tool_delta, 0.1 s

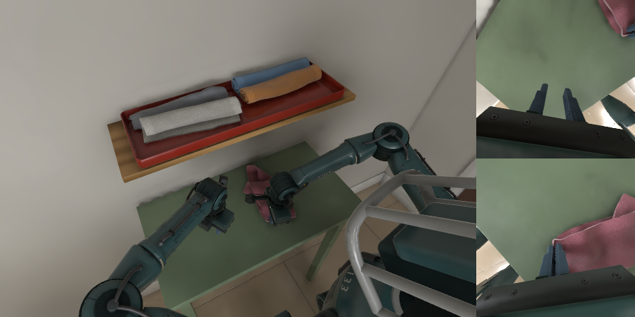R 105 813 459, -5 100 8, -22 -9 97, 3. L -82 744 396, -6 99 12, 85 12 -51, 31. Base. Camera 836, -1 75 67, 100 1 0

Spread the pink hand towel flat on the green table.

R497502478499501514501 L502502500500500515500 B500500500
